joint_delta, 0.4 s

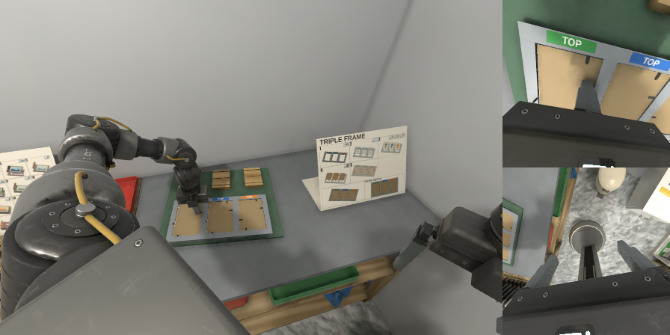R joints 148 5 -126 125 -34 33 -152, 379 -72 409, 0 0 -100, 0 -100 0, 110. L joints 59 75 -93 91 -56 -8 -30, 367 575 31, 0 0 -100, 73 -68 0, 0. Torso joints 878. Head 42 41. Camera 113 57 732, 56 50 -66, 67 -74 0

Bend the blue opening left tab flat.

R499500499500500499499500 L541508477598468461583500
